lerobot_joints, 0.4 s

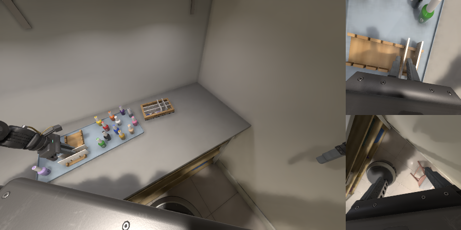R joints -15 116 12 120 -73 19 129, 365 -518 229, 0 0 -100, 0 -100 0, 110. L joints 95 104 -114 108 -57 6 -132, 300 582 48, 24 -24 -94, -71 -70 0, 18. Torso joints 725. Base. Head 10 48. Camera 128 14 620, 66 12 -74, 17 -98 0
{"right_j1.pos": -15.3, "right_j2.pos": 115.8, "right_j3.pos": 11.5, "right_j4.pos": 120.1, "right_j5.pos": -72.6, "right_j6.pos": 18.6, "right_j7.pos": 129.1, "right_grip.pos": 100, "left_j1.pos": 94.7, "left_j2.pos": 103.7, "left_j3.pos": -113.7, "left_j4.pos": 108.3, "left_j5.pos": -57.3, "left_j6.pos": 6.3, "left_j7.pos": -132.0, "left_grip.pos": 16, "t1.pos": 725.2, "forward.pos": 0.0, "left.pos": 0.0, "turn_left.pos": 0.0, "pan.pos": 10.0, "tilt.pos": 47.8}

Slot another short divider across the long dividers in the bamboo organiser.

{"right_j1.pos": -15.3, "right_j2.pos": 115.8, "right_j3.pos": 11.5, "right_j4.pos": 120.1, "right_j5.pos": -72.6, "right_j6.pos": 18.6, "right_j7.pos": 129.1, "right_grip.pos": 100, "left_j1.pos": 94.4, "left_j2.pos": 103.3, "left_j3.pos": -114.5, "left_j4.pos": 107.9, "left_j5.pos": -56.3, "left_j6.pos": 6.3, "left_j7.pos": -132.2, "left_grip.pos": 0, "t1.pos": 725.2, "forward.pos": 0.1, "left.pos": 0.0, "turn_left.pos": 0.0, "pan.pos": 10.0, "tilt.pos": 47.8}
